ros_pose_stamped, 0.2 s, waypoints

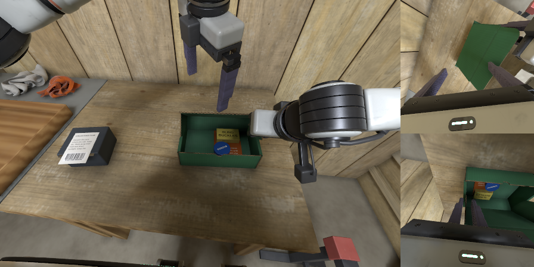R 456 -144 130, 57 1 -82, 3 100 3, 24. L 491 12 252, 20 0 -98, -81 -56 -17, 128. Base. Camera 147 5 479, 65 4 -76, 6 -100 0
right_pose: {position: {x: 0.4559, y: -0.1442, z: 0.1296}, orientation: {x: 0.021, y: 0.954, z: 0.009, w: 0.300}}
right_gripper: {position: 0.0245}
left_pose: {position: {x: 0.4909, y: 0.0123, z: 0.2518}, orientation: {x: -0.879, y: 0.465, z: -0.090, w: 0.049}}
left_gripper: {position: 0.1280}
base: {forward: 0.0000, left: 0.0000, turn_left: 0.000}

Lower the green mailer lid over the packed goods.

right_pose: {position: {x: 0.4341, y: -0.1477, z: 0.1616}, orientation: {x: 0.022, y: 0.954, z: 0.014, w: 0.299}}
left_pose: {position: {x: 0.4935, y: 0.0045, z: 0.2518}, orientation: {x: -0.853, y: 0.512, z: -0.088, w: 0.052}}
